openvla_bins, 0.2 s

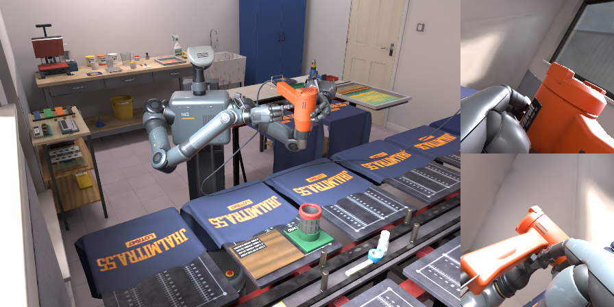R 218 -186 1425, 91 -23 35, 39 22 -89, 74, tips 17 -13 122, 30 111 121, 6 44 75, -13 40 67. L 287 -148 1319, -82 53 -23, -42 -27 87, 74, tips 21 -2 124, 28 -98 126, 6 -88 125, -14 -43 56. Base. Camera 937, -2 -90 -44

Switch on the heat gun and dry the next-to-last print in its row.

128 133 129 128 128 128 182 128 128 128 128 124 129 128 128 128 128 128 128 128 128 128 128 128 128 157 127 128 128 128 127 128 128 127 129 128 128 128 128 128 128
